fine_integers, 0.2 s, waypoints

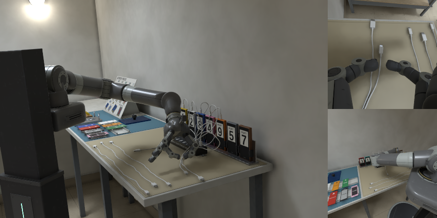R 258 -473 52, -55 -39 -73, -69 71 14, 14, tips 0 -20 158, 30 122 159, 0 17 160, -30 122 159. Base. Camera -991 -1081 537, 86 47 -19, 46 -88 -7
25815,-47336,5171,9724,-21994,1904,1398,0,-1997,15772,3034,12218,15926,0,1732,16006,-3034,12226,15921,0,0,0

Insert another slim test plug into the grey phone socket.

25738,-47390,5160,9738,-22005,1920,1407,0,-1983,15776,3034,12614,15532,0,1757,16020,-3034,12505,15648,2,0,0
